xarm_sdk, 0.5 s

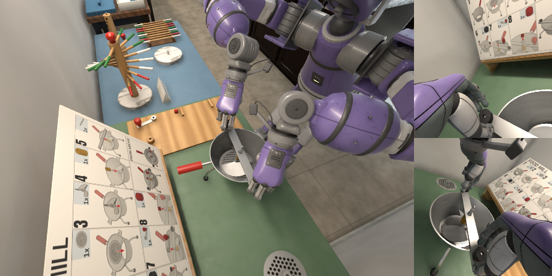R 514 -42 959, 0 0 -100, 86 51 0, 32, tips 14 23 124, 24 69 125, 6 70 126, -10 40 65. L 601 157 959, 1 -1 -100, -86 -51 0, 31, tips 15 -24 124, 24 -70 125, 6 -70 125, -10 -40 65. Base. Camera 823 220 1448, -35 -44 -83, -78 63 0
right.set_servo_cartesian([514.0, -41.5, 959.0, -180.0, 0.1, 120.4])
right.set_gripper_position(280)
right.move_thumb(14.4, 23.3, 124.4)
right.move_index(23.9, 69.5, 125.4)
right.move_middle(6.3, 70.3, 125.8)
right.move_ring(-9.8, 40.1, 65.4)
left.set_servo_cartesian([600.5, 156.5, 959.3, -179.9, -0.6, -59.6])
left.set_gripper_position(274)
left.move_thumb(15.2, -23.7, 124.3)
left.move_index(23.8, -69.6, 125.1)
left.move_middle(6.2, -69.6, 125.0)
left.move_ring(-9.9, -40.4, 65.4)
base.move(0.0, 0.0, 0.0)

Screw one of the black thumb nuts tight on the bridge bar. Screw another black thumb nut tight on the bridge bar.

right.set_servo_cartesian([515.7, -41.4, 959.5, -180.4, -0.1, 127.6])
right.set_gripper_position(277)
right.move_thumb(14.0, 23.4, 124.4)
right.move_index(23.8, 69.5, 125.4)
right.move_middle(6.2, 70.3, 125.7)
right.move_ring(-9.8, 40.1, 65.5)
left.set_servo_cartesian([600.8, 156.8, 959.6, -179.9, -0.2, -52.3])
left.set_gripper_position(277)
left.move_thumb(15.0, -23.6, 123.6)
left.move_index(23.8, -69.7, 125.1)
left.move_middle(6.1, -69.3, 124.9)
left.move_ring(-9.9, -40.4, 65.8)
